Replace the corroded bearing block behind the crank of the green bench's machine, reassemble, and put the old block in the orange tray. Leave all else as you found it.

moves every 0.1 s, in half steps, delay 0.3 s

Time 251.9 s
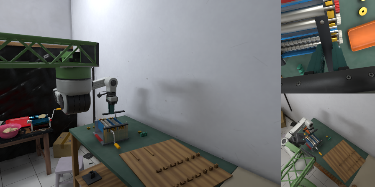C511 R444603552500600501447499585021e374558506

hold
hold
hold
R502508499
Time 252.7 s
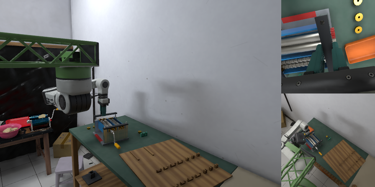C511 R435607550500600500447500585021e369560502

R500518500
R500510500
hold
R500500500
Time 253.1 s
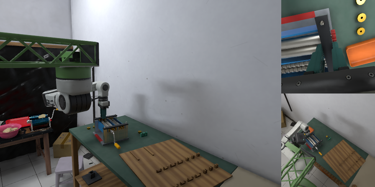C511 R435612550500600500447500585021e369563501

hold
R500500500500500500511
hold
hold
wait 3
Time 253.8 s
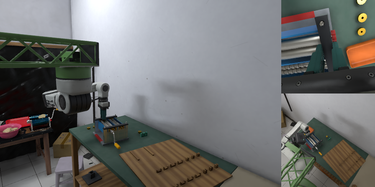C511 R435612550500600500447500585027e369564501

R500496500
R500482500
R499466503500500500506
R488464525
R475474551e506472511
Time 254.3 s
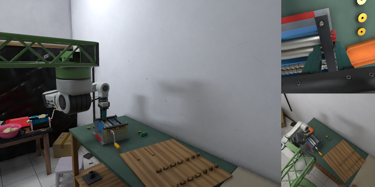C511 R435611550500600500447500585032e369563501

R467498569
R466526573
R470556565
R474574553
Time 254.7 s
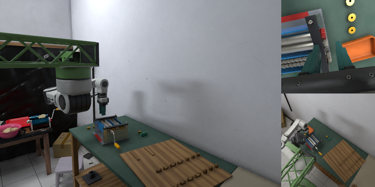C511 R431606559500600500447500585038e371558504

R479584543e520534508
R483584536e519534506
R488568525e513528502
R493548515
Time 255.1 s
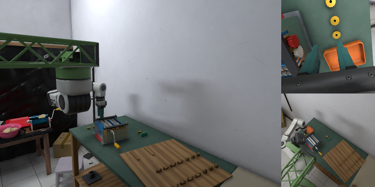C511 R425620571500600499447501585038e375564506

R498524507
hold
R499500498
hold
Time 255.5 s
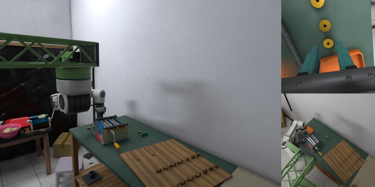C511 R423631575500600500447500585038e378569506

hold
hold
hold
R502500499
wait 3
R500510500
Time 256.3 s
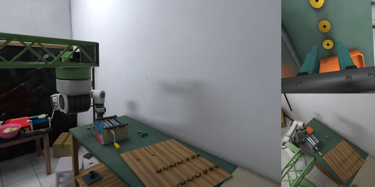C511 R423631575500600500447500585038e378569506

R500522500
R499526498
R500524500
R498522501
R500520500
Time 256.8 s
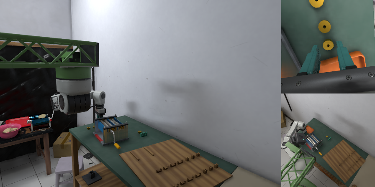C511 R423634575500600500447500585038e378571506

hold
R500502500
hold
R500500500500500500462
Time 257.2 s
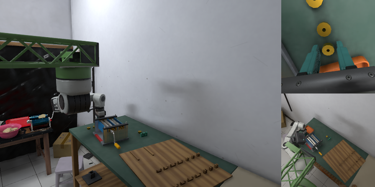C511 R423639575500600500447500585038e379573506

hold
hold
hold
hold
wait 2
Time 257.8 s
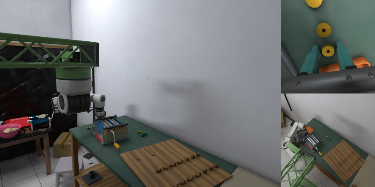C511 R423639575500600500447500585032e379573506

hold
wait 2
R500480500
R502460499500496500500
R509442495500478500500e493470504
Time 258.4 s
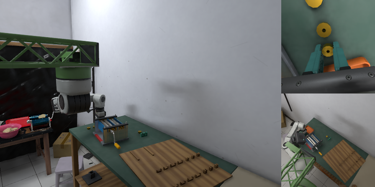C511 R423639575500600500447500585025e379573506

R518432492499454498500e496468508
R528428490500426500500e501472508
R536432488498406501500e508480510
R539434484498396501500e510482511
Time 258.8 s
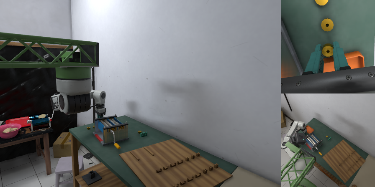C511 R425628574500600500433500575025e377568506

R539436484499394498500e510482511
R542442486500394500500e515482514
R542448486500394500500e520490514
R541458484500394500500e519494512
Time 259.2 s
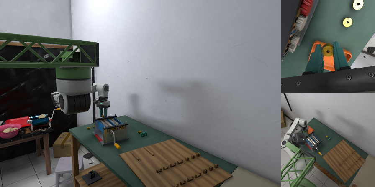C511 R433614571500600500401500511025e379564509

R539468484499394498500e519496512
R539476484499394498500e515482512
R541484484498394501500e515470514
R541488484498394501500e517484511
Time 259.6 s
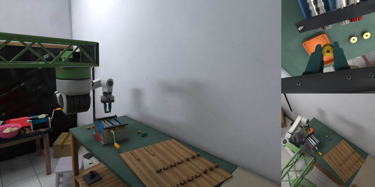C511 R442605568500600501422500438025e383562512

R539494484500394500500e520504510
R537498485500398500500e518500509
R533504486500408500500e515500507
R525510492500432500500e513504506
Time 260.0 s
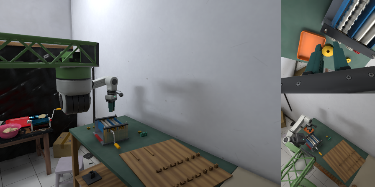C511 R450602565500600500488500401025e387559514

R515514495500460500500
R508510497500482500500
hold
hold
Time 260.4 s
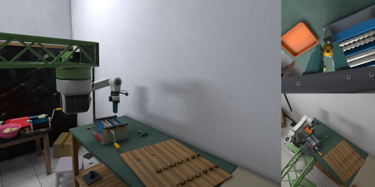C511 R456604563499600500538500407025e390559516

hold
R497508499
R497516499501500497500
R497520499
R498518501
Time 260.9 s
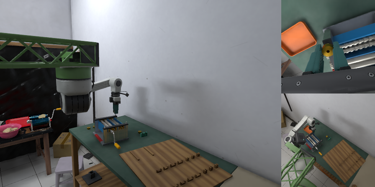C511 R456605563499600500540500408025e390560516

R500512500
R500504500
hold
hold
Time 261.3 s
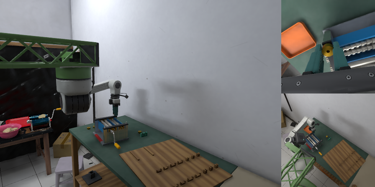C511 R456609563501600500540500408025e389563515

R500500500500542500500
R500500500500586500500e498490501
R499502498500604500500
R499502498500606500500e496482501
R499502498500608500500
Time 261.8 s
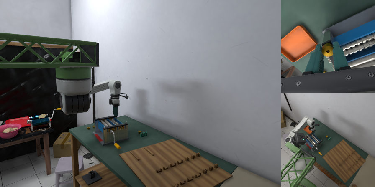C511 R456609563501600500511500401024e389562515

R499502498500608500500
R499502498500606500500e498490501
R499502498502606499500
R499502498502606499500
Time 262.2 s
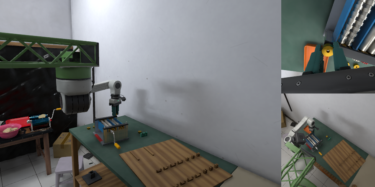C511 R456609563501600500437500422024e389560515

R499502498500606500500
R499502498500606500500
R499502498500608500500e502510499
R499502498500608500500
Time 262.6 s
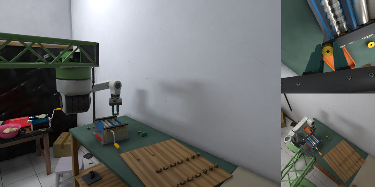C511 R456609563500600500401500489024e389558515

R499502498500606500500
R497502499501606502500
R497502499501606502500
R497502499500606500500
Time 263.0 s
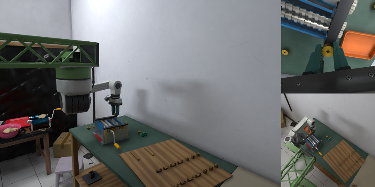C511 R456609563500600500422500563024e389559515

R497502499500606500500
R497502499500608500500
R497502499501608502500
R497502499502606499500
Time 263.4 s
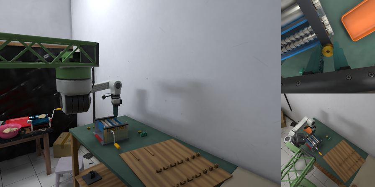C511 R456609563500600500489500599024e389559515

R497502499500606500500
R497502499500606500500
R497502499500606500500
R498502501500606500500e499508498
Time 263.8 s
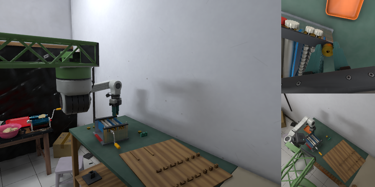C511 R456609563500600500563500578024e389558515

R498502501502606499500
R498502501502606499500
R498502501500600500510
R498502501500564500507
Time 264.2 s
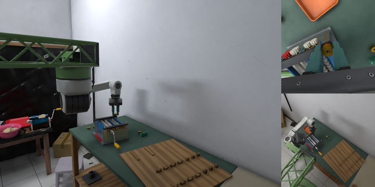C511 R456609563500600500599500511024e389559515

hold
hold
R502498499500492500500
R502498499500456500500
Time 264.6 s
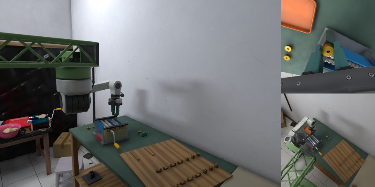C511 R455609563500600500593500464031e389559515

R499500498500418500500
R499500498500398500500
R500498500500394500500
R500498500500394500500
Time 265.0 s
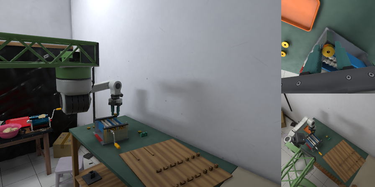C511 R456609563500600500600500494031e389560515

R500500500500394500500e504508501
R500500500500394500500
R500500500500394500500
R499500498498394501500e501496502
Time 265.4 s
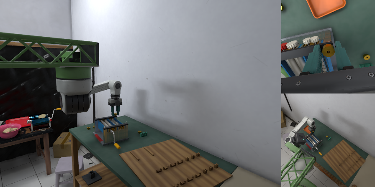C511 R456609563500600500575500566031e390563515

R499500498498392501500e499482504
R500498500500392500500
R500498500500394500500
R500500500500394500500e504512499
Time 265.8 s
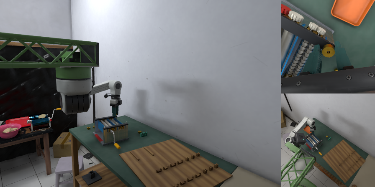C511 R456609563500600500506500600031e390563515

R500500500500394500500e498490501
R499500498498394501500e496486501
R500498500500394500500
R500500500500394500500
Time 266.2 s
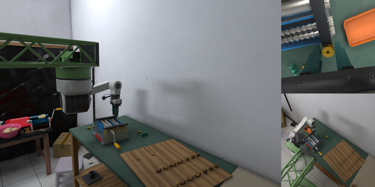C511 R456609563500600500434500575031e390564515

R500500500500394500500e504512499
R500500500500392500500e499486503
R500498500500392500500
R500498500500394500500e500500500
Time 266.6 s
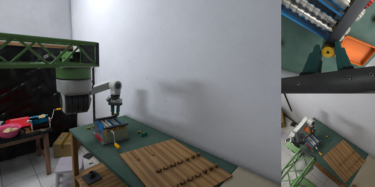C511 R456609563500600500400500507031e390565515

R501500497499394498500
R500500500500394500500e502508499
R500500500500400500500e499488503
R500498500500436500500
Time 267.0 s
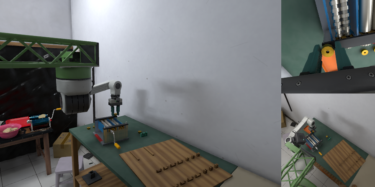C511 R456609563500600500425500434031e390565515

hold
hold
R500500500500500500469
hold
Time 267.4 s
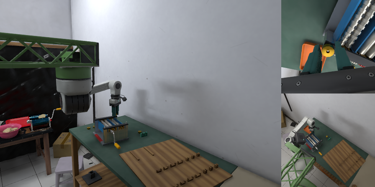C511 R456609563500600500464500407031e390564515

hold
R499498498
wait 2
R499498498500508500500
R499498498500544500500e498492501
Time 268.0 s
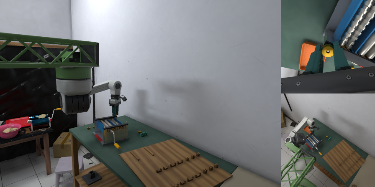C511 R456610563500600500464500407025e390564515

R499498498500584500500
R499498498500604500500e496484501
R499498498500608500500
R499498498500608500500
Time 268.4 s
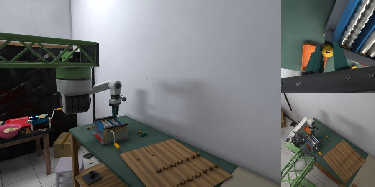C511 R456610563500600500445500416024e389563515

R499498498500608500500e498488501
R499498498500608500500
R499498498500608500500
R499498498500608500500
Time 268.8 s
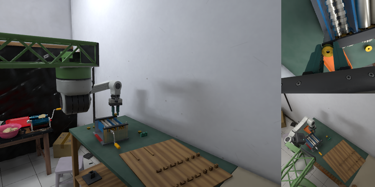C511 R456610563500600500402500479024e389560515

R499498498500608500500
R497498499500608500500
R497498499500608500500
R497498499500608500500
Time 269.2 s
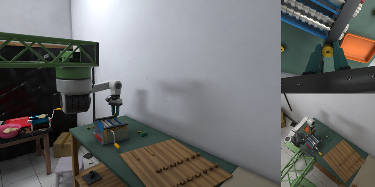C511 R456610563500600500416500554024e389559515

R497498499500608500500
R497498499500608500500
R497498499500608500500
R497498499500608500500
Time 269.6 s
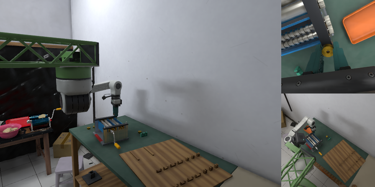C511 R456610563500600500479500598024e389559515

R497498499500608500500
R497498499500608500500
R498498501500608500500
R498496501500608500500
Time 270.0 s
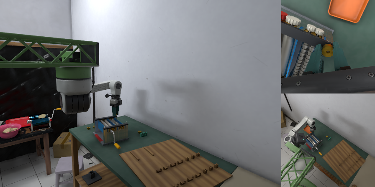C511 R456610563499600500554500584024e389558515

R498496501502608499500e497510497
R498496501502606499500
R498496501500598500500
R500496500500562500500
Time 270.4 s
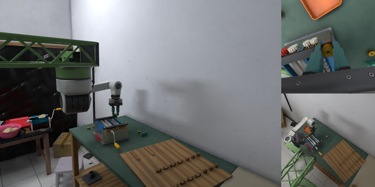C511 R456610563499600500598501520024e389559515

R500496500500524500500
hold
hold
R498496501500500500510
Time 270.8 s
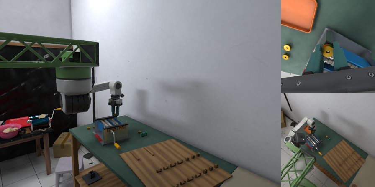C511 R456610563500600501593500464024e389559515

R500496500500500500507
hold
hold
R499500498500492500500
R499500498500454500500e497500499
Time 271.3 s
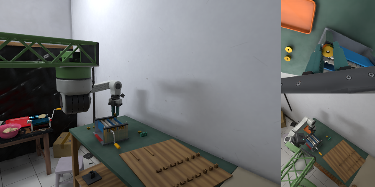C511 R456610563500600501593501463029e389559515

R500500500499416498500
R500500500500396500500e503504501
R500500500500392500500
R500500500500390500500
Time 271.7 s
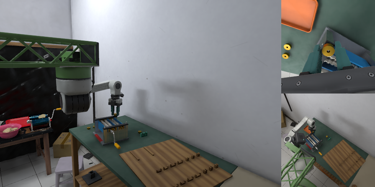C511 R456609563500600501599500485031e389559515

R500500500500390500500
R499500498500390500500e504508501
R499498498500390500500
R500498500500392500500
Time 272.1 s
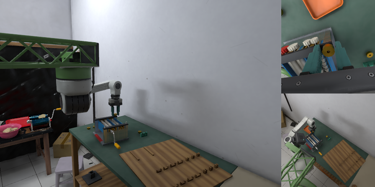C511 R456610563500600500580500561031e389562515

R500500500500392500500e506516500
R500500500500390500500e501494502
R500500500500390500500e496484501
R500498500500390500500
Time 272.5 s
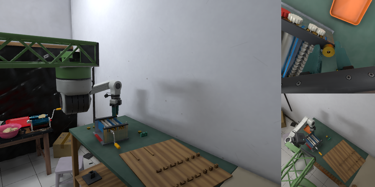C511 R456609563500600500512500599031e390565515

R499498498498392501500e501512497
R499500498499392498500e502510499
R500500500500390500500e496492499
R500500500500390500500e496486501
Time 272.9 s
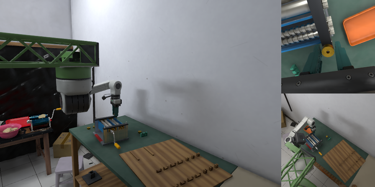C511 R456609563499600500436500577031e390564515

R502498499500390500500
R500498500500390500500
R500500500500392500500e504514499
R500500500500392500500e498492501
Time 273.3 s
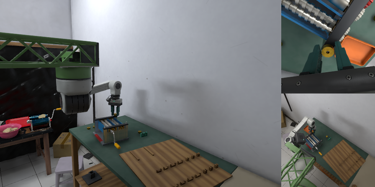C511 R456609563500600500400500507031e390563515

R499500498500390500500e496488501
R500498500500390500500
R500498500499392498500e502510499
R500498500499392498500
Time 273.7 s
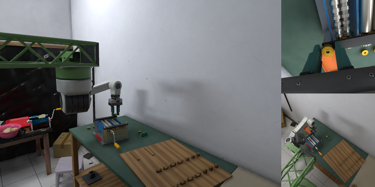C511 R456609563500600500425500433031e390564515

R500500500500398500500
R500502500500434500500
hold
hold
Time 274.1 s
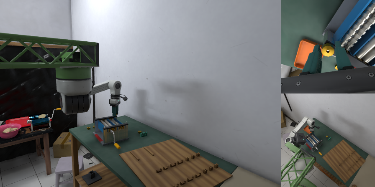C511 R456609563501600500496500400031e390567514

R502498499500500500469
hold
hold
hold
hold
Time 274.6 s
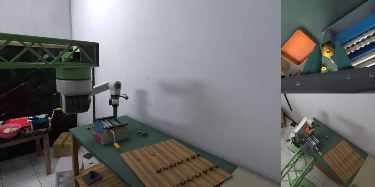C511 R456609563501600500516500401031e391568514

hold
hold
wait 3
R499500498500508500500
R499500498500546500500e496486501
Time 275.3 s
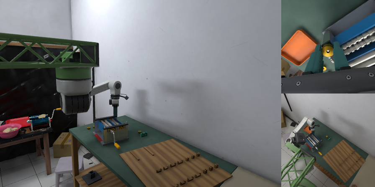C511 R456609563501600500515500401025e391568514

R499500498500586500500
R499500498500604500500
R499500498500608500500e496486501
R499500498500610500500
